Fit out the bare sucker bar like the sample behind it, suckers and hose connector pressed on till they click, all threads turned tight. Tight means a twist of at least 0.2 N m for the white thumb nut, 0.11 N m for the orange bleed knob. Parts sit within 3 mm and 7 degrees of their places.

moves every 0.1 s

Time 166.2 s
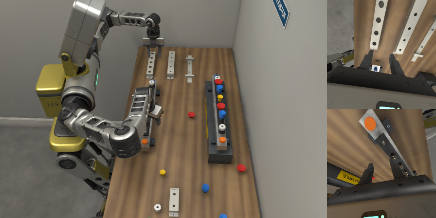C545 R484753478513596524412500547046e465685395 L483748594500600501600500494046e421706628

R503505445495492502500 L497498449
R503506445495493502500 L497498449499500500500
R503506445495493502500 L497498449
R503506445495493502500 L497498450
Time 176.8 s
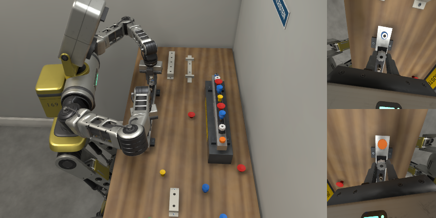C545 R475759473500600500401500489026e472689403 L480759553500600500598500479026e447711617

R501503499500553500500 L500503499500540500500
R501503499500553500500 L500503499500541500500
R501503499500553500500e499495502 L500503499500541500500
R501503499500553500500 L500503499500541500500
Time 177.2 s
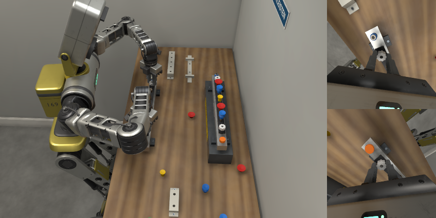C545 R475759473500600500421500561026e472686403 L480759553500600500570500429026e447711617

R501503499500553500500 L500503499500541500500
R501503499500553500500 L500503500500541501500
R501503499500553500500e500496502 L500503500500541501500
R501503499500553500500 L500502500500540500500
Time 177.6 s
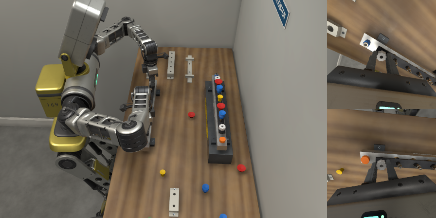C545 R475759473500600500485500599026e472685404 L480759553500600500518500402026e447712617

R501502499500553500500 L500502499500540500500
R501502499500553500500e499495501 L500502499500541500500
R501502499500553500500 L500502499500541500500
R501502499500553500500 L500502500500541500500
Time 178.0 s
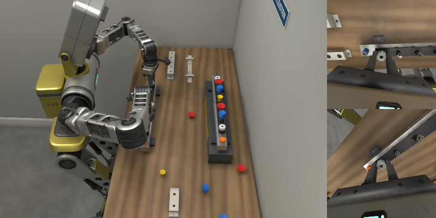C545 R475759473500600500558500581026e472683404 L480759553500600500461500408026e447712617

R501502499500553500500e499494502 L500502500500541500500e500497500
R501502499500550500500 L500502500500538500500
R501502498500532500500 L500502500500524500500
hold
